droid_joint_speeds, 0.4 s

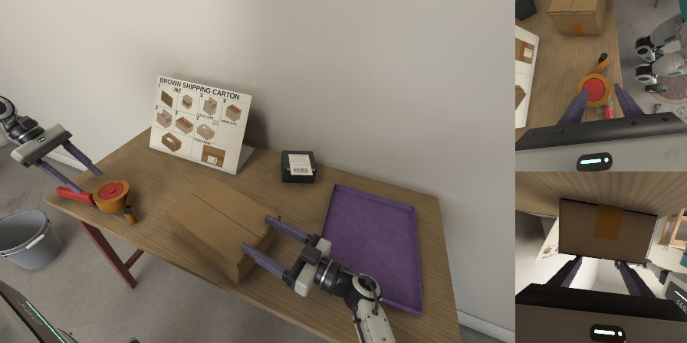R joints 71 59 -88 83 -4 61 74, 507 -135 117, 8 99 -6, -100 8 0, 90. L joints 97 93 -86 101 122 -86 111, 391 395 122, 17 -53 -83, -98 -20 -7, 64. Torso joints 228. Base. Camera 201 -299 642, 65 37 -67, 51 -86 3

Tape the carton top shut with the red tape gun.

[0.00, 0.00, 0.00, 0.00, 0.00, 0.00, 0.00, 0.30, -0.10, 0.10, -0.04, -0.28, 0.08, -0.08, -0.14, 0.50, 0.000, 0.000, 0.000, 0.000]
